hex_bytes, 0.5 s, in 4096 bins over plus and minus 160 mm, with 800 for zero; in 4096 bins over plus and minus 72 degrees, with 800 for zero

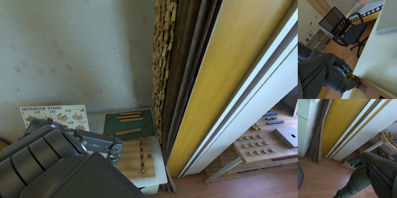R 311 862 -93, -3 100 -9, 31 10 94, 81, tips 13 -10 103, 18 89 104, 3 90 105, -11 90 102, -24 88 86. L -216 758 170, 0 100 0, 39 0 92, 16, tips 14 -23 104, 20 -52 105, 5 -52 105, -8 -36 47, -18 -35 43. Base. Head 35 45. Camera 1596, 0 70 71, 100 0 0

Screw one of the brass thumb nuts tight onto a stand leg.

7FC7FF8028008008000008008008008008008008008008008008008008008008007FC7FF7FF7F87F77F9FB27F48608298027CA8177FC7BE821800800800800800800800800800800800
